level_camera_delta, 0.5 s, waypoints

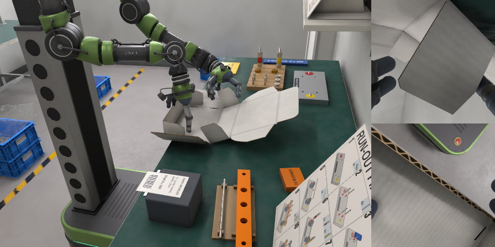R -61 578 1033, -14 95 27, -45 -30 84, 120, tips 0 -69 145, 12 68 147, -12 68 147. L 113 543 1113, 3 30 -95, 99 9 6, 78, tips 0 48 146, 12 -47 147, -12 -47 147. Base. Camera 1417, -3 51 86, 100 7 0

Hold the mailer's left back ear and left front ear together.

R499508500504500502506t500489496i500500500m500498501 L478490507493498501455t500470494i500524497m500524497 B500500500
